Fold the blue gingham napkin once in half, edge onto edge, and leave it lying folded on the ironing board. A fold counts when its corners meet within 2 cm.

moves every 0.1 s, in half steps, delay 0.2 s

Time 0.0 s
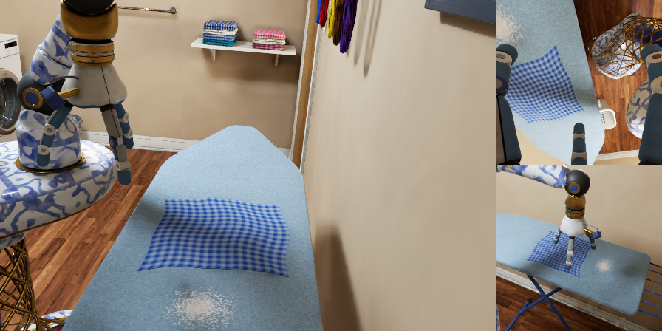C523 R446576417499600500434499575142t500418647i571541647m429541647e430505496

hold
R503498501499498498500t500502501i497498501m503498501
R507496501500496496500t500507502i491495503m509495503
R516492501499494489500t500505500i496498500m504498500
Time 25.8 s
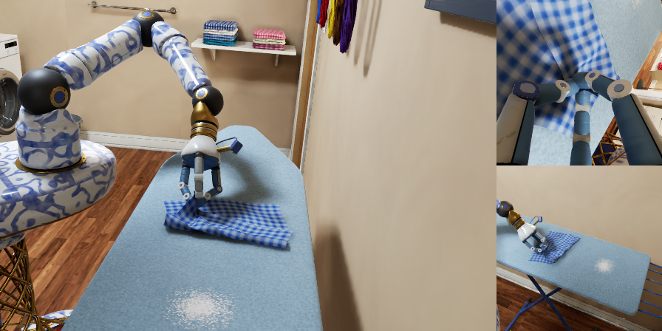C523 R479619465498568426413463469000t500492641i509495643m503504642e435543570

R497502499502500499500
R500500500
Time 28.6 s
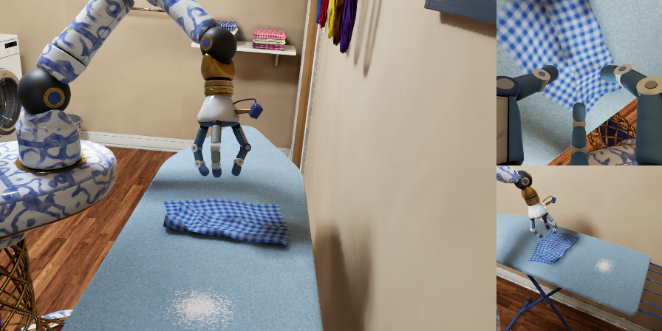C523 R492598464507593464410490458059t500463647i532519647m468519647e432513542

R539458475516500492500t500494500i506503500m494503500
R540458477516500492500t500498500i502501500m498501500
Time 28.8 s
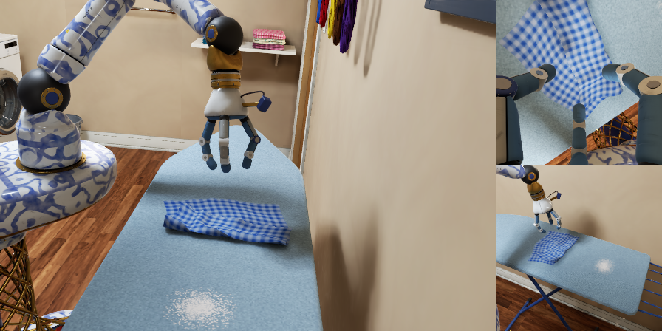C523 R497593462509595471409496458064t500460647i534520647m465520647e434512536

R540458477518502491500t500493500i506504500m494504500
R539458475518502491500t500498500i502501500m498501500
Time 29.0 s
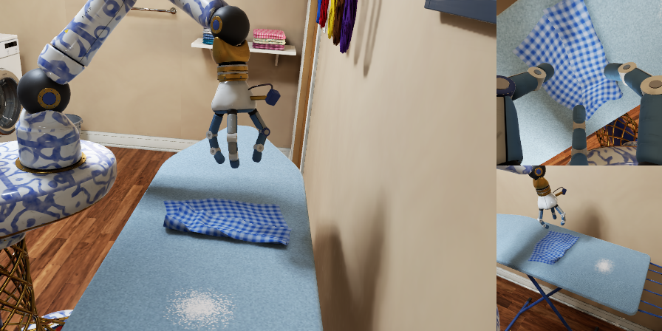C523 R501589459512597477409501458068t500458647i536521647m464521647e436511530

R539458475516502492500t500494500i506504500m494503500
R539458475516502492500t500498500i502501500m498501500
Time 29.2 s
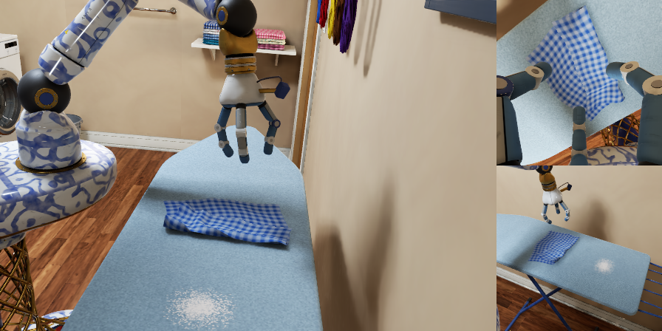C523 R505584457514598483409506460074t500455647i539522647m461522647e438511525

R534464477516502492500t500493500i506504500m494504500
R529470482514500493500t500498500i502501500m498501500
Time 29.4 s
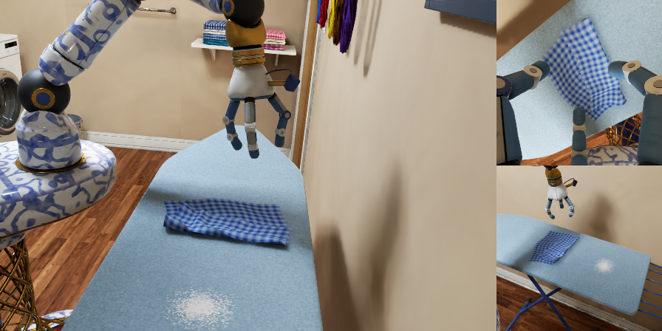C523 R510580454517598489409511461079t500453647i541524647m459523647e440512519

R521478488509500496500t500493500i506504500m494504500
R514486491505500497500t500490500i509505500m491505500
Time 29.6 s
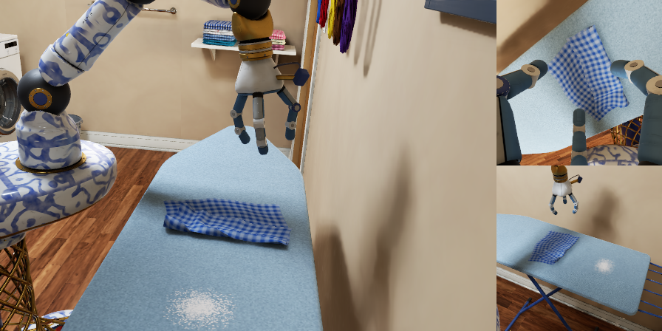C523 R513576452519598495409516462084t500450647i543525647m457525647e443513514

Rt500489500i510506500m490506500
hold
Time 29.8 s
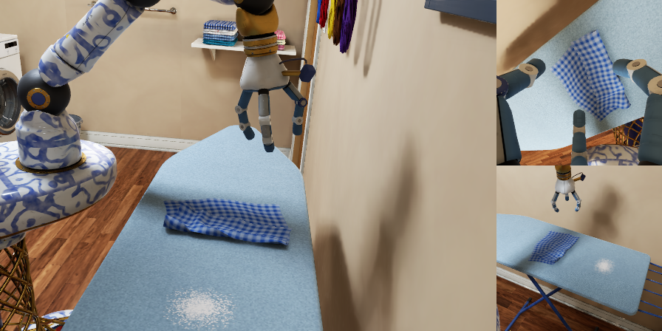C523 R516574451520598498409518463090t500447647i545526647m455526647e444514510

hold
hold
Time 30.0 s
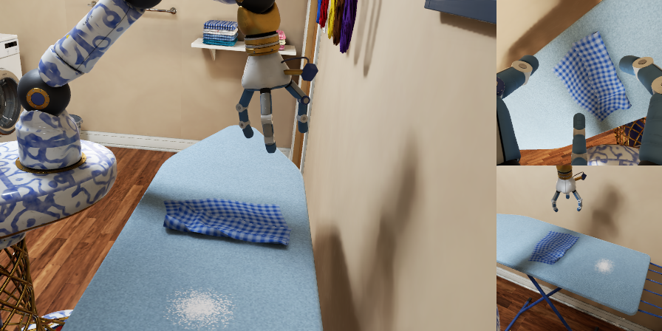C523 R516573451521598498409519463105t500439647i552530647m448530647e445515509

R505508496499502498500
R512522492496502497500
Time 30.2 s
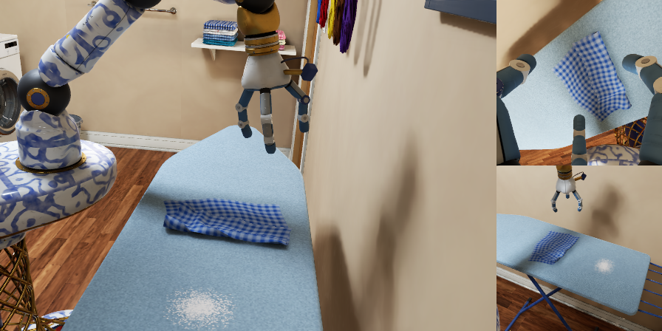C523 R516573451521598498409519463109t500438647i554531647m446531647e445515509

R520542486492500497500
R528558480487500495500
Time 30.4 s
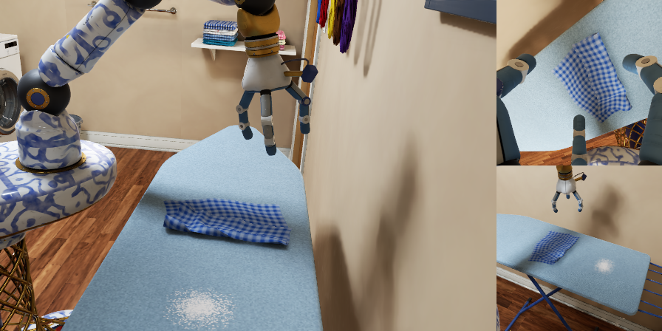C523 R517575450522598498409519463109t500438647i554531647m446531647e445515509

R535572472484502494500
R539582470483502492500
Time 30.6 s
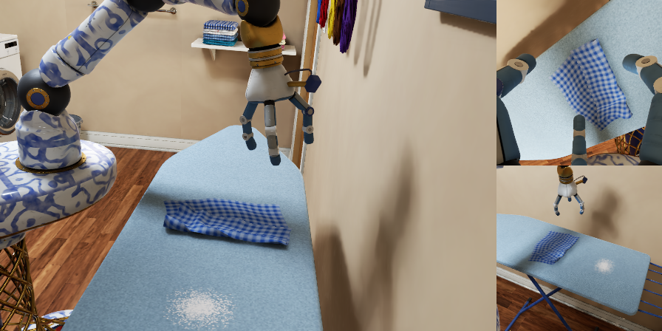C523 R519580448522597494409519462109t500438647i554531647m446531647e447517509

R539586470482502491500
R535584472483502492500
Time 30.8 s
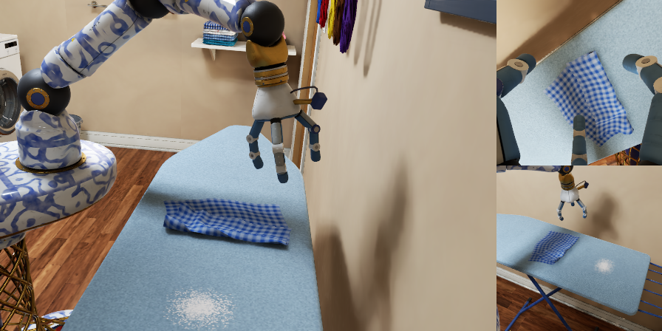C523 R523588445524596488409518462109t500438647i554531647m446531647e450520509

R527578478488502493500
R522572485491502495500
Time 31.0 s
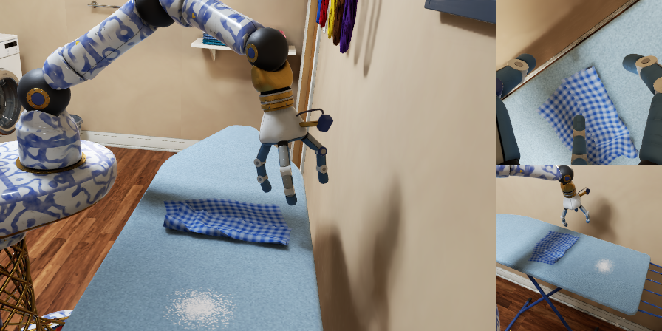C523 R528598441527595482410519461109t500438647i554531647m446531647e453524510

R510558493494500496500
R504548498
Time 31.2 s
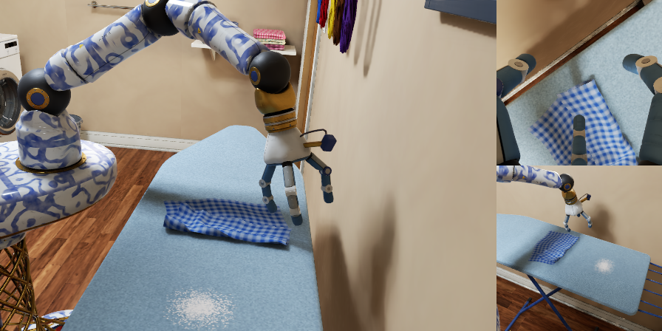C523 R530606439529593479410519462109t500438647i554531647m446531647e457528510

R500532500
R500520500
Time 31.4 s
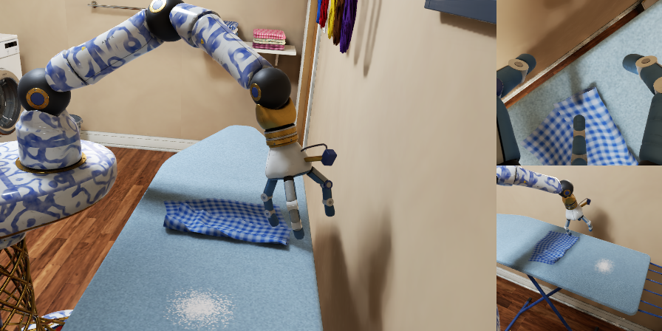C523 R531612438529593477410519461109t500438647i554531647m446531647e458531509

R500512500
R500508500
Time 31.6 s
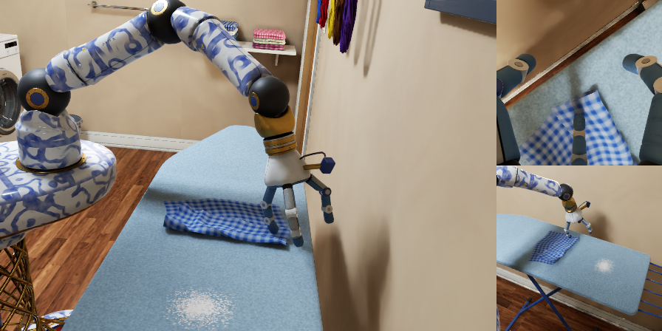C523 R531616439530593477410519461109t500438647i554531647m446531647e459532509

Rm499501500
hold
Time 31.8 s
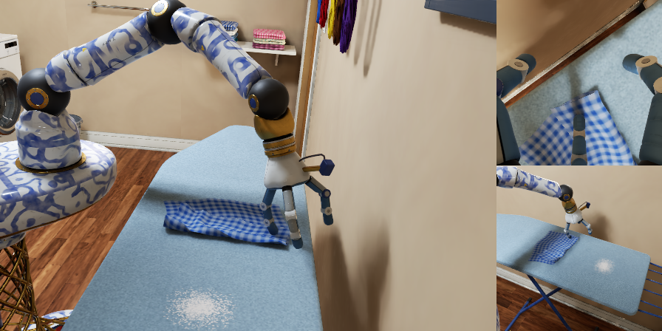C523 R531616439530593477410519461109t500438647i554531647m447531647e459533509

Rm498501500
Rm497501500
hold
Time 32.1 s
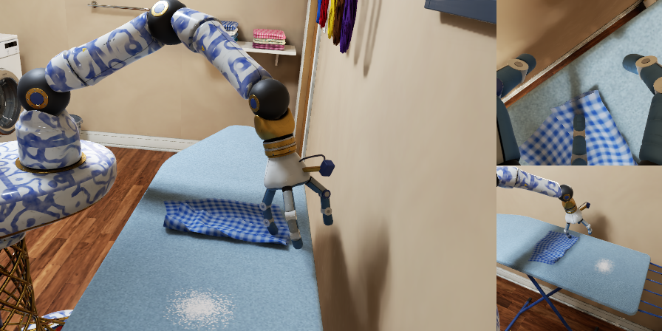C523 R531616439529593477410519461108t500438647i554531647m447531646e460533509

hold
R500504500m497502501
R500502504m496502501
R499502512
R497502521m495502500
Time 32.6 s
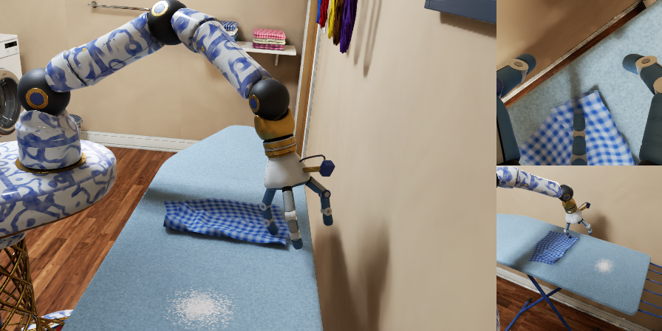C523 R531616439529593477410519461108t500438647i554531647m447530646e460533509

R497502530m493502499
R497502535m492503499
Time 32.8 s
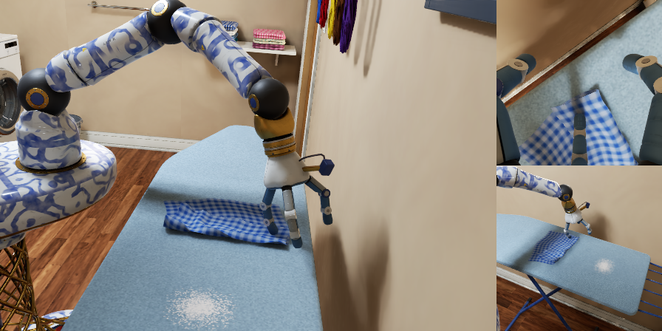C523 R531616439529593477410519461107t500438647i554531647m449531647e459532510

R496502537m492502499
R494502538m492502499
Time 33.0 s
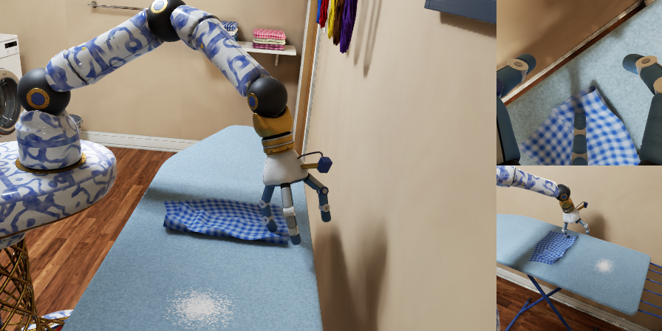C523 R531616443530593477410519461107t500438647i554531647m449531647e459531512

R494502538m492502499
R494502538m492502499
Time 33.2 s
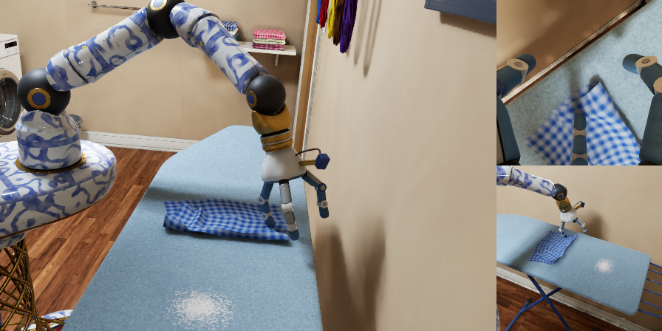C523 R530616446530593477410519461108t500437647i554531647m448532647e458530515

R494502538m492502499
R494504538
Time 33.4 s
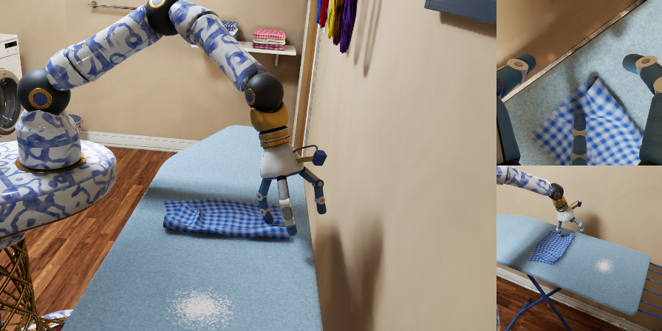C523 R530616450530593477410519461109t500438647i554531647m447532647e456529518

R496504537
R497502535m492501499
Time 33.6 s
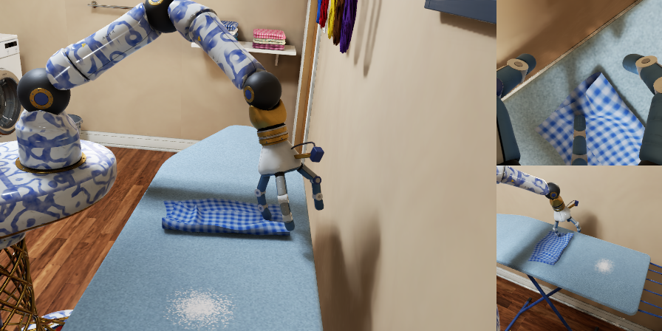C523 R529616454530593477410519461109t500438647i554531647m446532647e455528521

R497504526
R497504517e498504519
